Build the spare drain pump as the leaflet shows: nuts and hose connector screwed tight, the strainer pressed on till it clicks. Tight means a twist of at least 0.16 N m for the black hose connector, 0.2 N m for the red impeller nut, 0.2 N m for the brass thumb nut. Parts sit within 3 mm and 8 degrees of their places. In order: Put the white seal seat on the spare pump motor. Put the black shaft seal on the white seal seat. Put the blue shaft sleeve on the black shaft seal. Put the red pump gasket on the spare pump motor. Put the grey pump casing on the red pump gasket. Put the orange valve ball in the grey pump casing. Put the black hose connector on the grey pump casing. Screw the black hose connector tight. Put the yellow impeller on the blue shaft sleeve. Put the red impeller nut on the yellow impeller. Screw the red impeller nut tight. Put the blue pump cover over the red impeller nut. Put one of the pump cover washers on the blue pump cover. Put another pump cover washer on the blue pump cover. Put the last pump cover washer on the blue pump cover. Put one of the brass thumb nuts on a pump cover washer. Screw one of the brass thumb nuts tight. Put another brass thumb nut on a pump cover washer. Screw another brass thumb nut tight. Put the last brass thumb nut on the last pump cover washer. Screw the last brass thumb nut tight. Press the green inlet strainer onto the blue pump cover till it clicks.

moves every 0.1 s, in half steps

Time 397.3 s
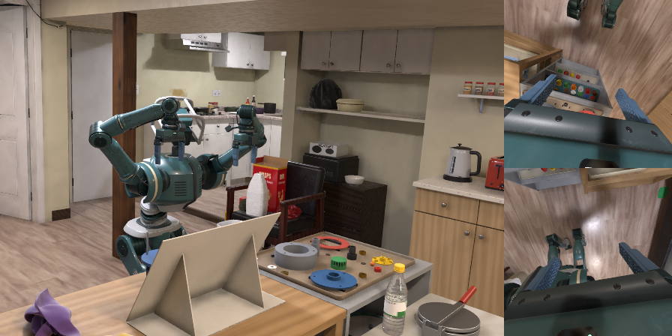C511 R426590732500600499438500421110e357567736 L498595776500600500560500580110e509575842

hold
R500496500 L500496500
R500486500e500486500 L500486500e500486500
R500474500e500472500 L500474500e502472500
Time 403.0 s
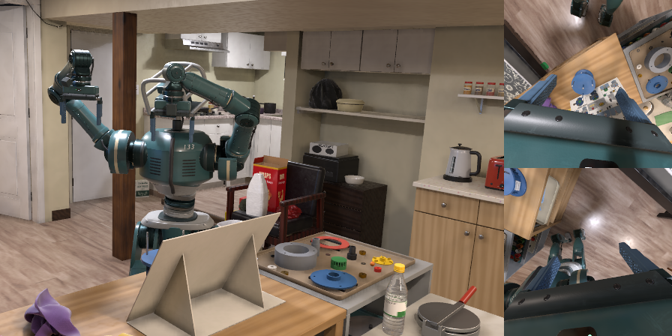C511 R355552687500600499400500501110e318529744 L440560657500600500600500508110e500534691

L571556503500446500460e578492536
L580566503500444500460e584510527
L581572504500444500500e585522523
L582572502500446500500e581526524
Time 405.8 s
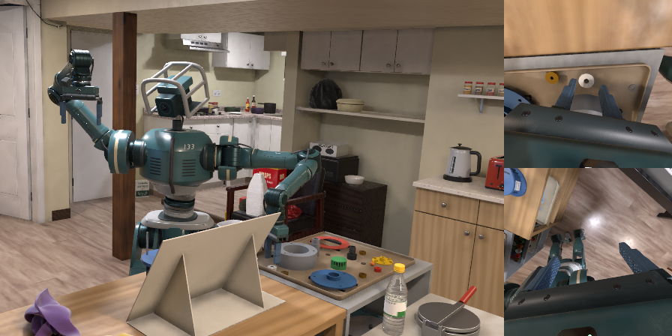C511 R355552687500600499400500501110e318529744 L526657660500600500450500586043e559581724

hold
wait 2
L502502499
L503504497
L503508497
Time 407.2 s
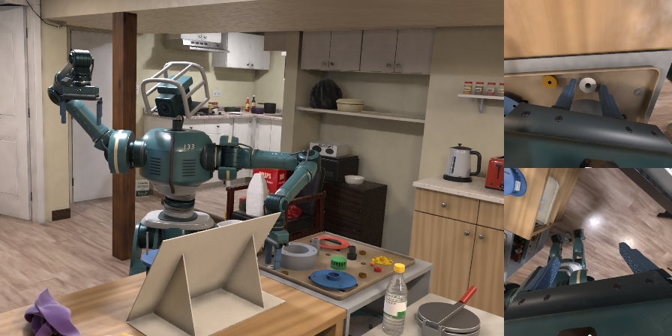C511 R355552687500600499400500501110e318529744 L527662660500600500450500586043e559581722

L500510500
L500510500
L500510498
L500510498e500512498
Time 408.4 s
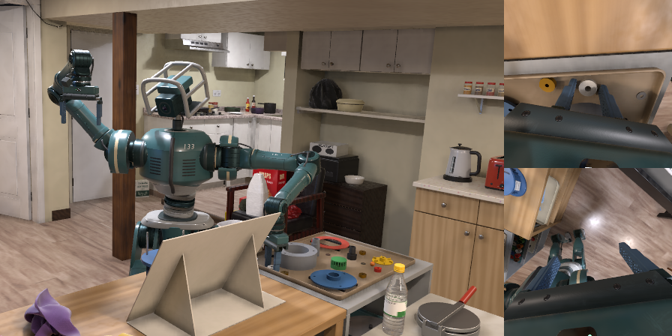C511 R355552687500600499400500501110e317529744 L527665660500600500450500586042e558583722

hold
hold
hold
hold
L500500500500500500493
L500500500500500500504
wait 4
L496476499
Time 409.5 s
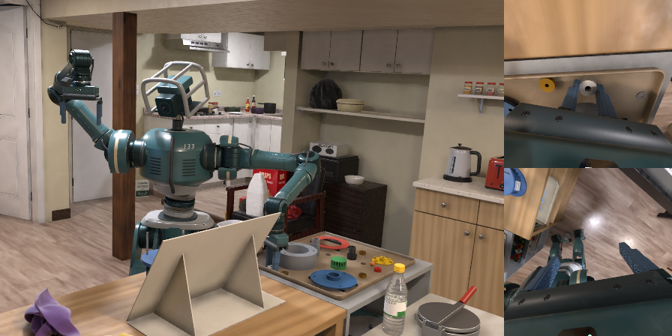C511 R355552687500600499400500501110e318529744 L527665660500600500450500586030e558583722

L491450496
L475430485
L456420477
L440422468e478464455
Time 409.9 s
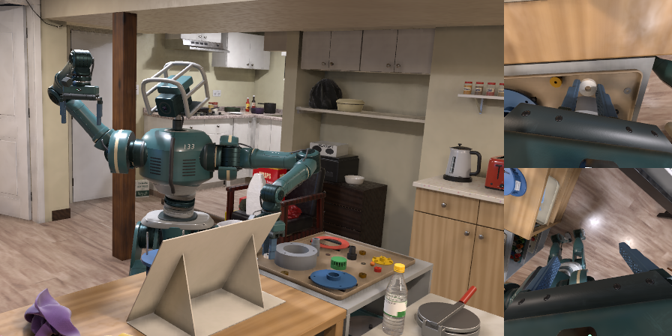C511 R355552687500600499400500501110e318529744 L521651657500600500450500586030e558580720

L429432462
L420442455
L415450454
L413456453
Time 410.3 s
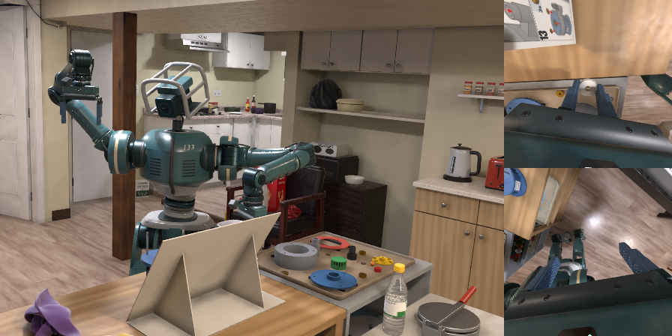C511 R355552687500600499400500501110e318529744 L505638648500600500450500586030e549572706

L413458453
L411460451
L411462451e429472437
L411462451e426474442
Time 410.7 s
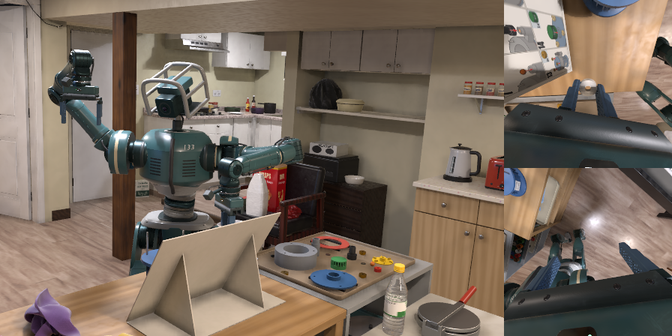C511 R355552687500600499400500501110e318529744 L485629637500600500450500586030e535566692

L411462451e422478448
L411462451
L409462451
L409462451
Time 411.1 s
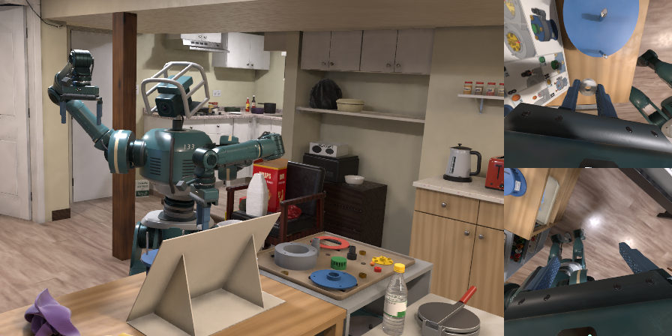C511 R355552687500600499400500501110e318529744 L466620626500600500450500586030e517562681

L411466451
L417472454
L427482461
L446496470
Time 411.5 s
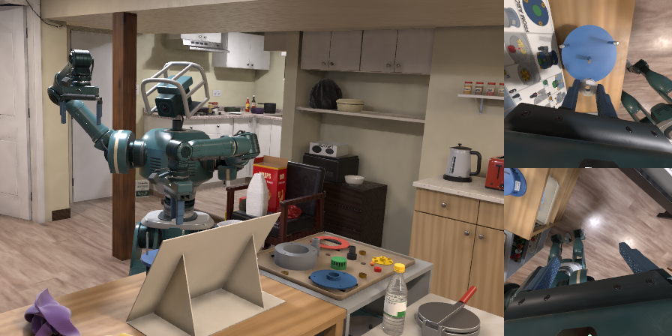C511 R355552687500600499400500501110e318529744 L448614617500600500450500586030e496562675

L464514479
L484528490
L497536497
L502532500
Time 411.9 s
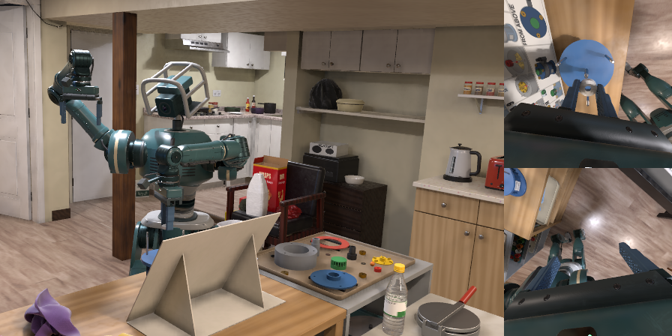C511 R355552687500600499400500501110e318529744 L443619614500600500450500586030e490566673

L500524500
L500518500
L500516500
hold
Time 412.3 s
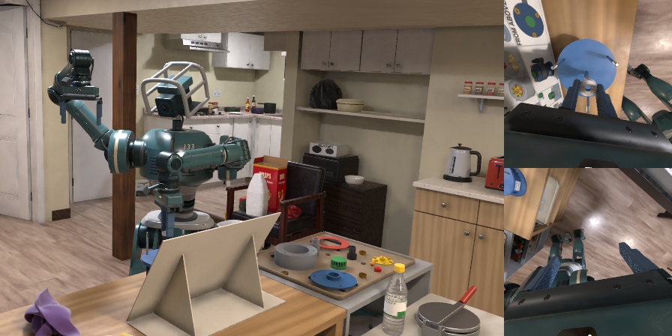C511 R355552687500600499400500501110e318529744 L444624614500600500450500586030e491568673

L500502500
hold
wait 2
L500502498
L501504494
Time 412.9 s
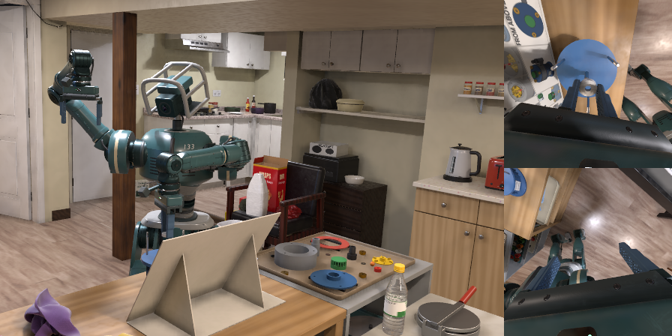C511 R355552687500600499400500501110e318529744 L444624614500600500450500586030e491568673

L501508494
L501510496
L498512500
L498512500
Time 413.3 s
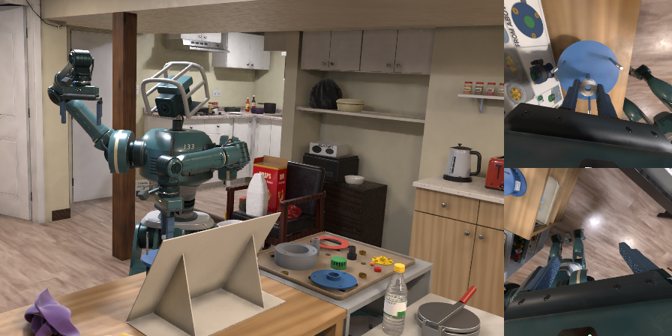C511 R355552687500600499400500501110e318529744 L444627613500600500450500586030e490569672

L500512500
L502510500
L502510500
L500512500
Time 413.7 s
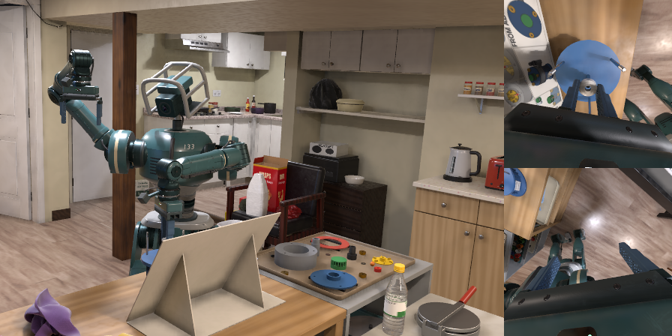C511 R355552687500600499400500501110e318529744 L444629613500600500450500586030e490570672

L498512500
L498512500
L500510500
L500510500
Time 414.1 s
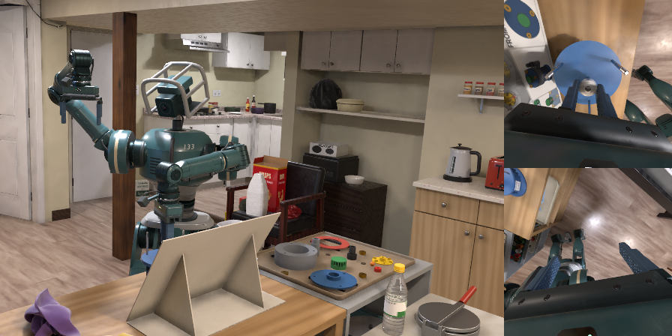C511 R355552687500600499400500501110e318529744 L444631613500600500450500586030e490571672

L502512500
L500512500
L500512500
L500510500
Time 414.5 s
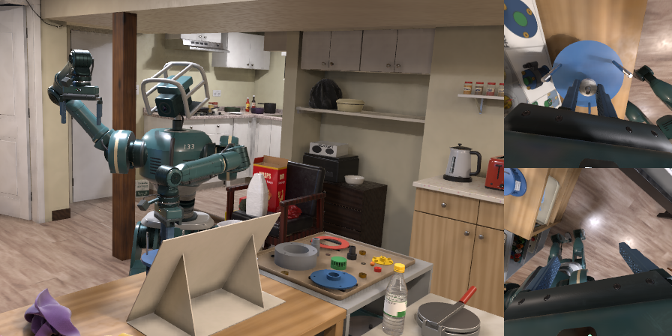C511 R355552687500600499400500501110e318529744 L444634613500600500450500586030e490573672

L500510500
L500510500
L500512500
L500512500
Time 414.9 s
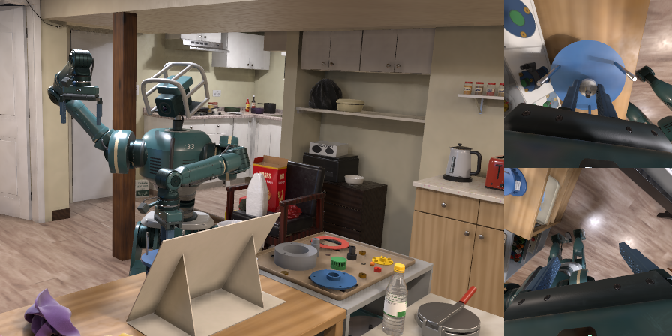C511 R355552687500600499400500501110e318529744 L444636613500600500450500586030e490574671

L500512500
L500512500
L500510502
L500510502
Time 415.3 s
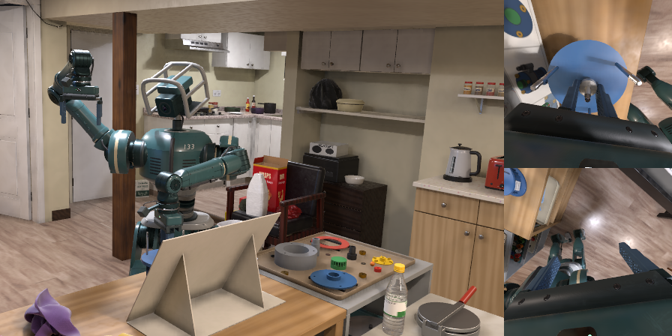C511 R355552687500600499400500501110e318529744 L444639613500600500450501586030e491575671

L500510500
L500512500
L500510500
hold
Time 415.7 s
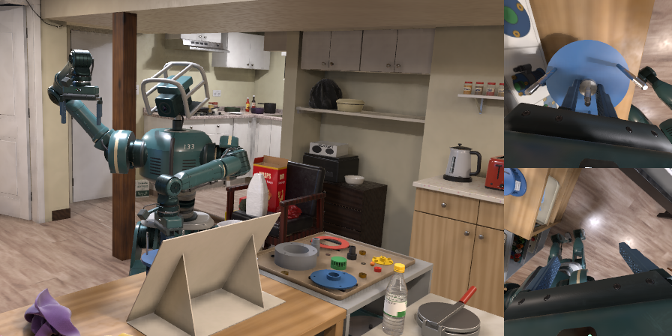C511 R355552687500600499400500501110e318529744 L444641613500600500450500586030e491576671

hold
L500502500500500500515
L500502500500500500511
hold
hold
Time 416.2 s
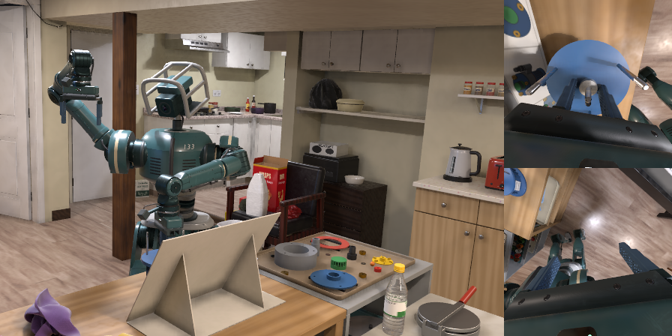C511 R355552687500600499400500501110e318529744 L444641613500600500450500586041e491576671

L500490502
L500466502
L507436504
L516414510e523448514
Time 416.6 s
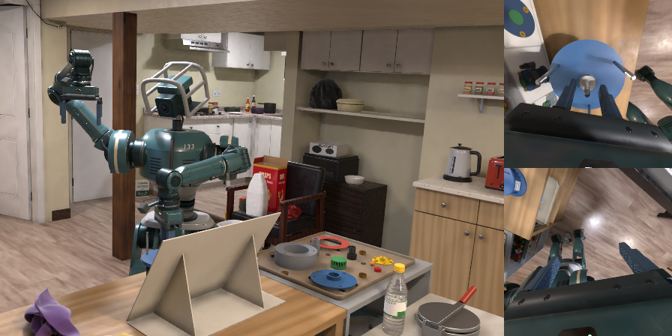C511 R355552687500600499400500501110e318529744 L444634614500600500450500586041e492573672

L533412523500498500500e541442516
L550426537502492500500
L565448547502482500500
L575470554500472500500
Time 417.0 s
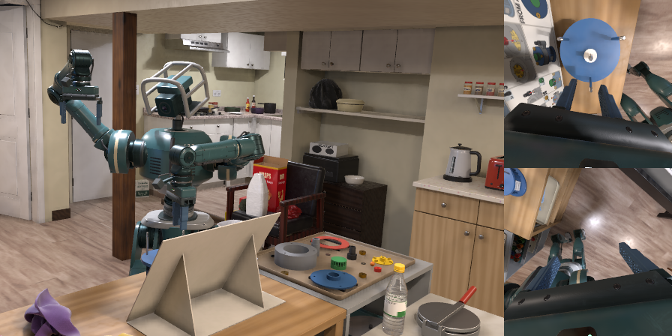C511 R355552687500600499400500501110e317529744 L454618621500600500444500583041e505562677

L580490559500466500490
L585506563502466500500
L587516565502468500500
L587524565502470500500
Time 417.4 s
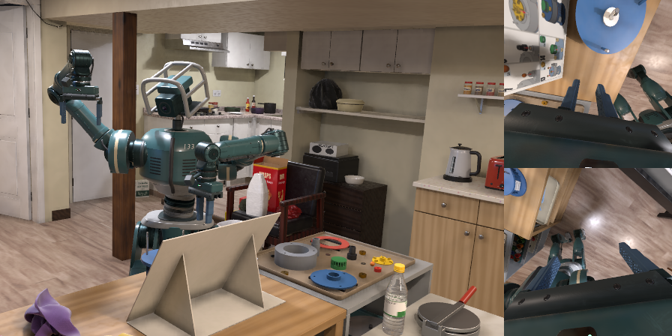C511 R355552687500600499400500501110e317529744 L472618634500600499426500567031e526560687

L585528563502472500500e581508562
L585530565502472500500
L582530566502472500500
L580528567500474500500
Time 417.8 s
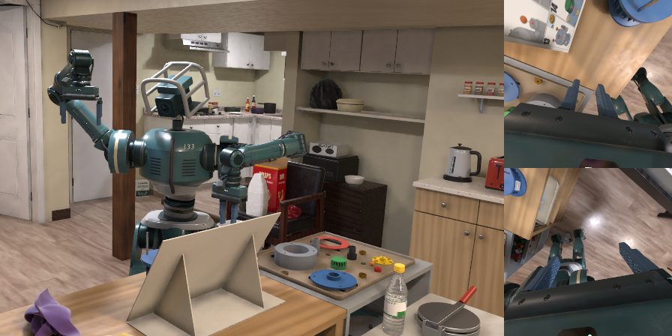C511 R355552687500600499400500501110e318529744 L490624648499600499414499550031e543563701

L580528569500474498500
L577528573502472499500
L574528574502472500500
L574528576500474500500
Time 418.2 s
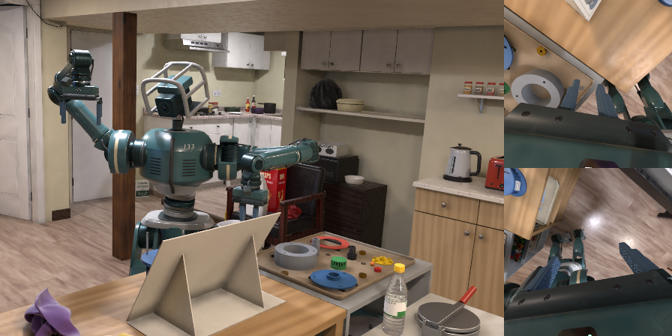C511 R355552687500600499400500501110e318529744 L506630663499600499405499532031e556572720

L571526578500474498500
L569526579502472499500
L566528581502472500500
L566528581500474500500
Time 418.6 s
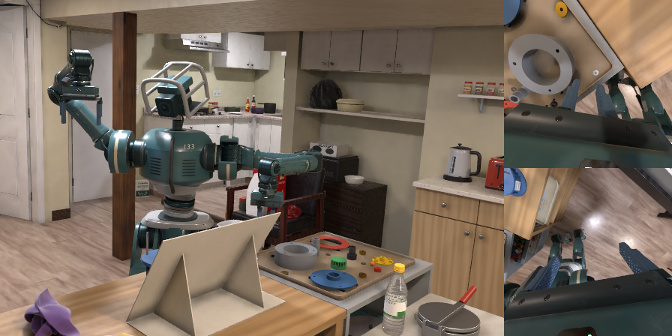C511 R355552687500600499400500501110e318529744 L521636681499600499401499512031e563585744

L566528582500474498500e490578615
L566528582500474498500
L562528581502472500500e467554614
L564530582502468500500e461520614
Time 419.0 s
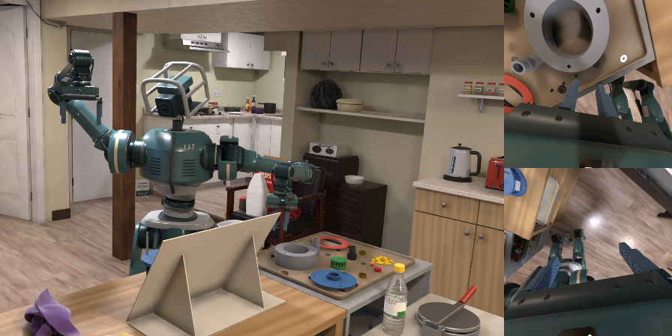C511 R355552687500600499400500501110e318529744 L535642699499600499400499492031e558600769

L562532575500472498500e458506603
L555534567500478498500
L541538549500484498500
L527542532
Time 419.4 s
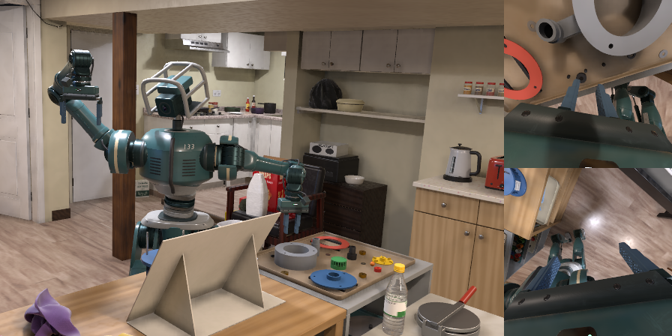C511 R355552687500600499400500501110e318529744 L546650713500600499403499475031e550602788

L515542516e487504519
L505538505e494506507
L500530500500500500500e498504500
L500522500e500500500
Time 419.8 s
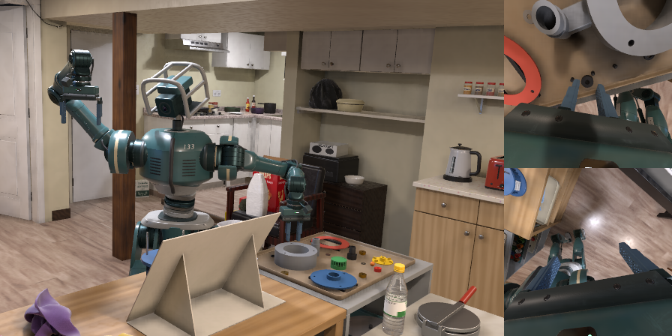C511 R355552687500600499400500501110e318529744 L548658715500600499403500474031e548603791

L500514500e500502500
hold
hold
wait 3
L500502500
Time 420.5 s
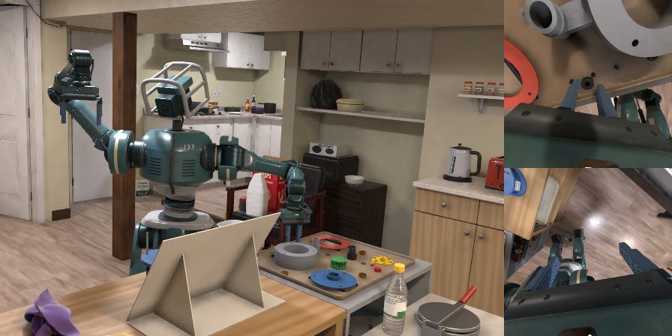C511 R355552687500600499400500501110e318529744 L548659715500600499403500474031e548603791

L499504504
L499506504
L500508502
L500510500
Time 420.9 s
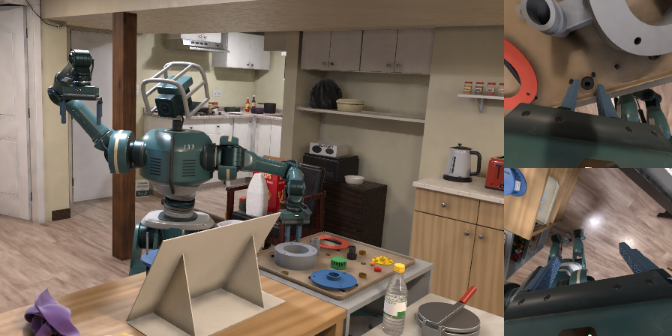C511 R355552687500600499400500501110e318529744 L548661716500600499403500474031e548603791

L500512500
L500510500
L500510500
L500510500
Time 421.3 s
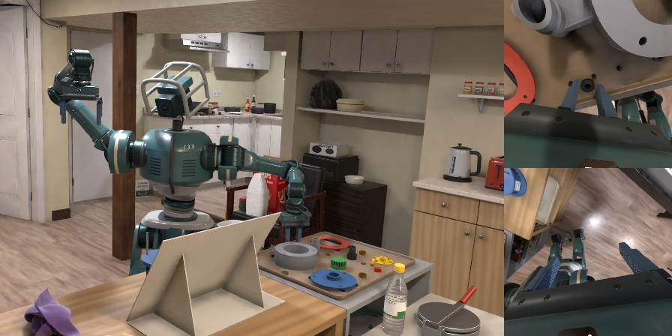C511 R355552687500600499400500501110e318529744 L548663716500600499403500474031e548603791

L500510500
L500510500
L500510500
L500510500
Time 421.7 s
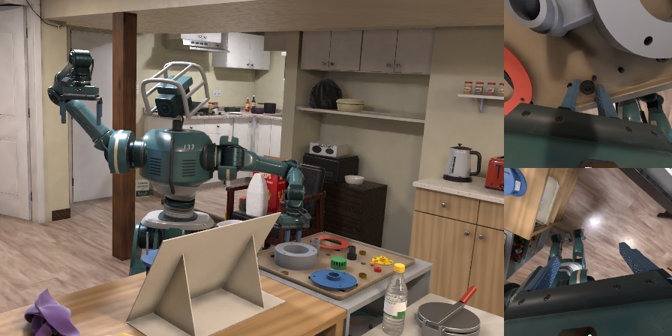C511 R355552687500600499400500501110e318529744 L548665716500600499403500474031e548603791

L500500500
hold
hold
hold
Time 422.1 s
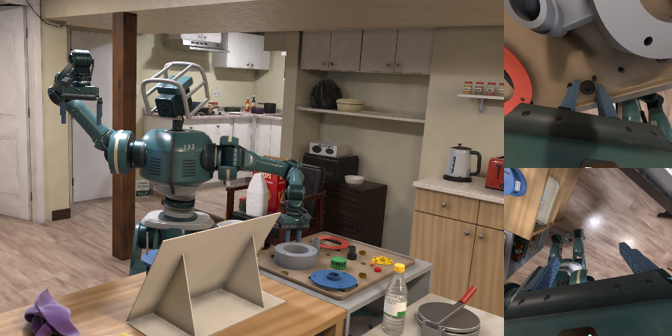C511 R355552687500600499400500501110e318529744 L548665716500600499403500474031e548602791

hold
hold
L500500500500500500488
hold
hold
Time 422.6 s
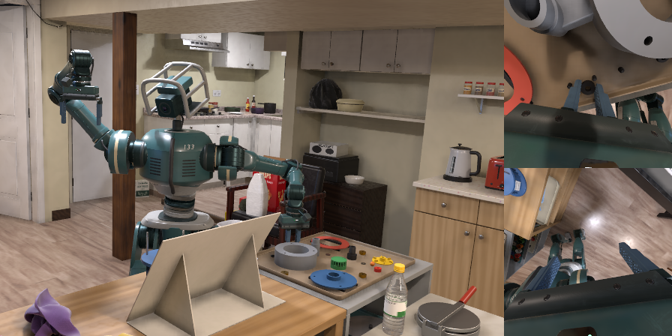C511 R355552687500600499400500501110e318529744 L548665716500600499403500474025e548602791

hold
hold
L500500500500500500493
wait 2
L497478497
L492452492
L477432478e516498477
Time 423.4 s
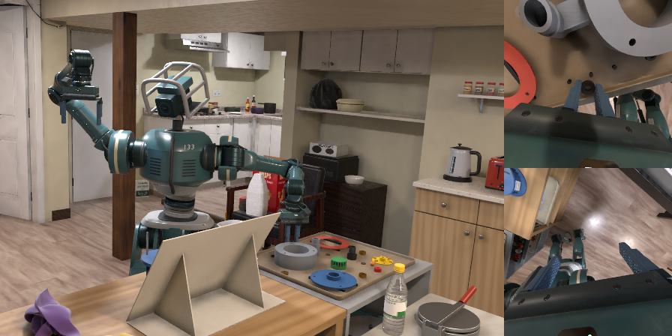C511 R355552687500600499400500501110e318529744 L547658715500600499404500474025e548602790

L462426464e528498453
L447432448e541490428
L435442438e547478411
L428456433e547466396
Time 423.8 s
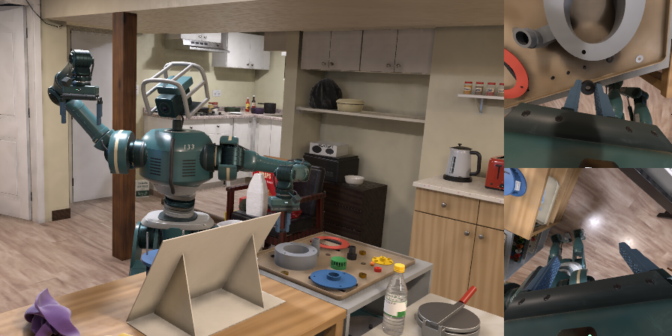C511 R355552687500600499400500501110e318529744 L534644703501600499403500474025e556599777

L425464430501500502500e540460382
L425470428
L426472426
L424476425
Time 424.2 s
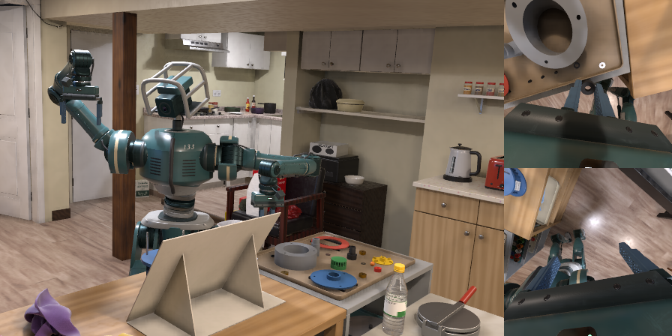C511 R355552687500600499400500501110e318529744 L518637687500600500403500474025e563589750

L422476425
L424476425
L424476425
L424476425
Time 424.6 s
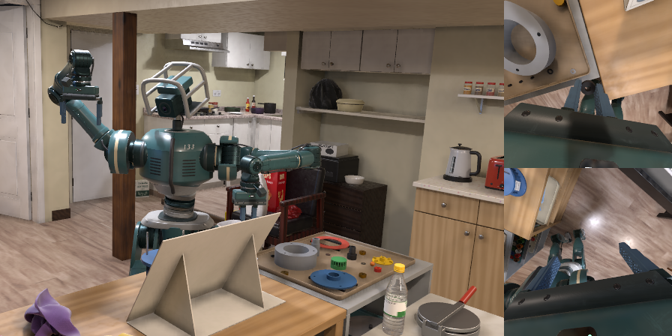C511 R355552687500600499400500501110e318529744 L502632670500600500404500474025e559576724

L426474426e447450400
L426474426e441458407
L426474426500500500500e437466414
L424476425e430472418
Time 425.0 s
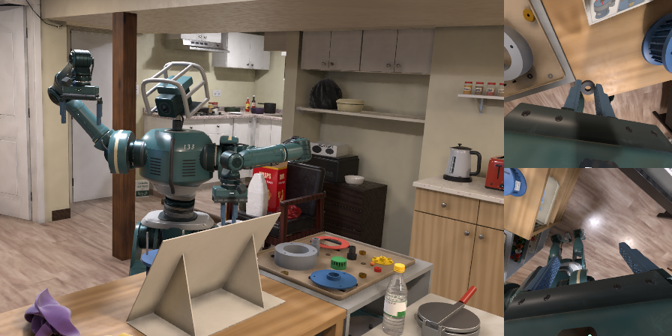C511 R355552687500600499400500501110e318529744 L486627654500600500404500474025e546567703

L424476425
L424476425
L424474425
L426474426
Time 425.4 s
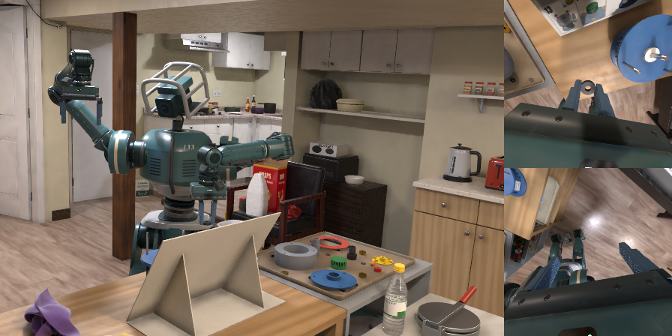C511 R355552687500600499400500501110e318529744 L469621638500600500404500474025e529563688

L426476426
L426476424
L426478424
L431486429
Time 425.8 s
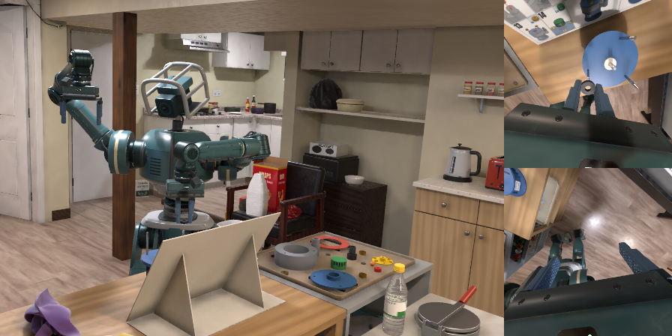C511 R355552687500600499400500501110e318529744 L453616622500600501404500474025e507563677

L437494437
L454506451
L473518468
L490532483
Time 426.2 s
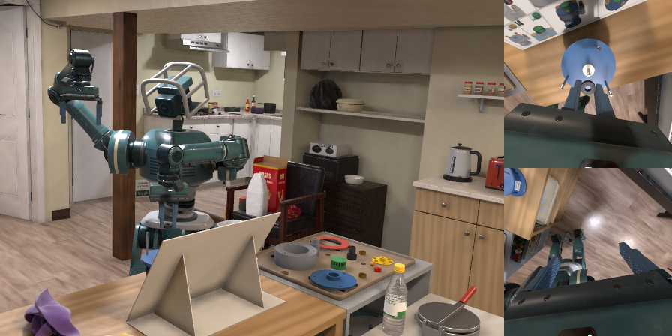C511 R355552687500600499400500501110e318529744 L444618614500600500404500474025e490566673

L500538494
L502532499
L502522500
L500518500
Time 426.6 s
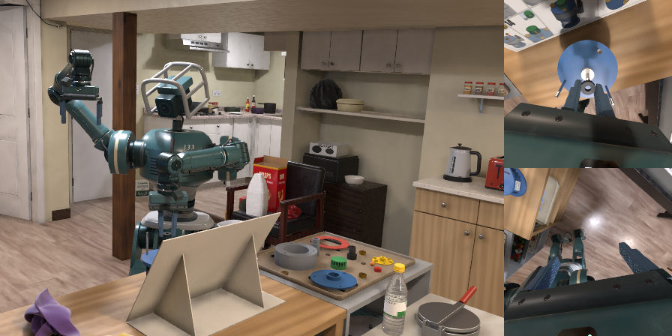C511 R355552687500600499400500501110e318529744 L444625613500600500404500474025e490569672

L500516500
hold
L500502500
L500500500
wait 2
L500502500
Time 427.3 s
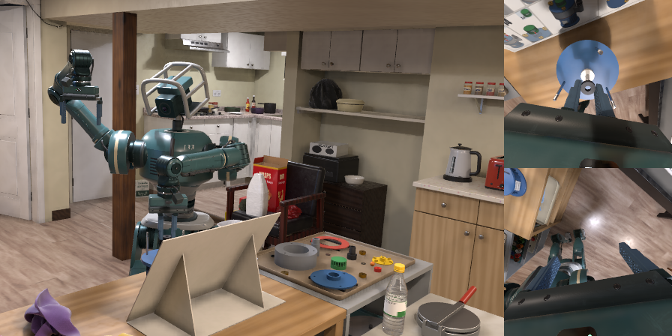C511 R355552687500600499400500501110e318529744 L444626613500600500404500474025e490570672

L500504500
L502506500
L502510500
L500512500
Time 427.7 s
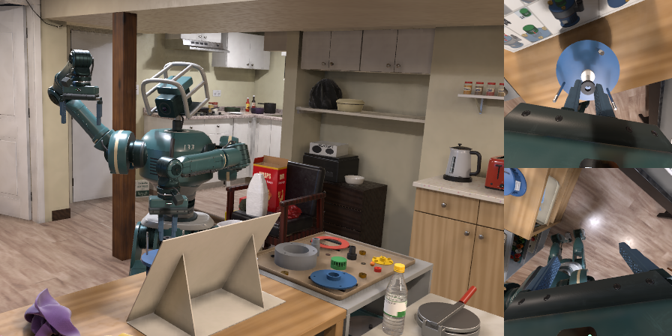C511 R355552687500600499400500501110e318529744 L444628613500600500404500474025e491571672

L500512500
L500510500
L500510500
L500512500
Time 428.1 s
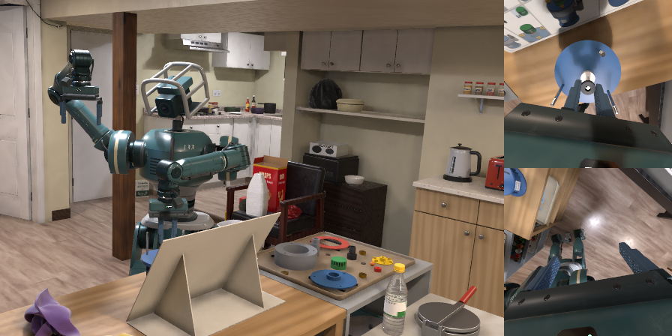C511 R355552687500600499400500501110e318529744 L444630613500600500404500474025e491572672

L500512500
L500510500
L500510500
L500510500
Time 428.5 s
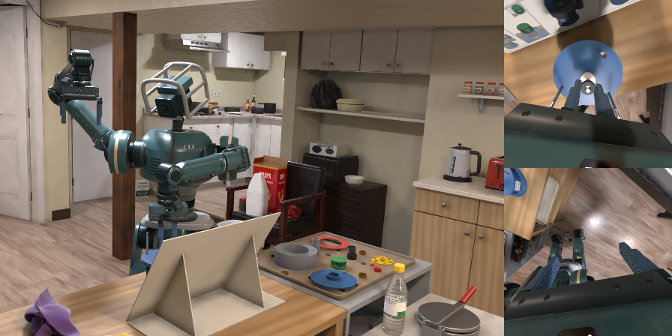C511 R355552687500600499400500501110e318529744 L444632613500600500404500474025e491573672

L500510500
L500512500
L500512500
L500510500
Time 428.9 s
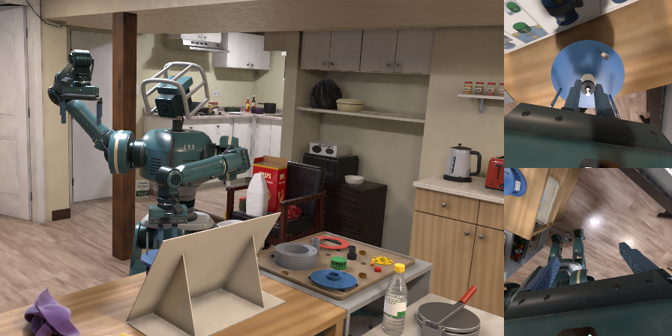C511 R355552687500600499400500501110e318529744 L444635613500600500404500474025e491574671

L500510500
L500512500
L500512500
L500510500
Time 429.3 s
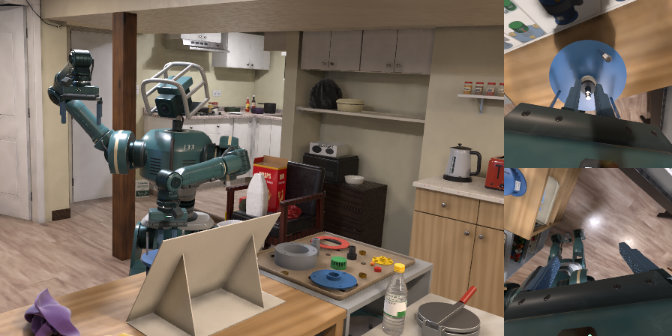C511 R355552687500600499400500501110e318529744 L444637613500600500404500474025e491575671

L500510500
L500508500
hold
hold
hold
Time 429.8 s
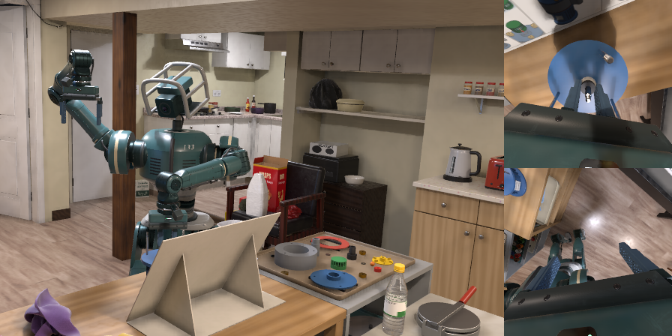C511 R355552687500600499400500501110e318529744 L444639613500600500404500474025e491576671

L500502500502500500515
L500502500502500500511
hold
hold
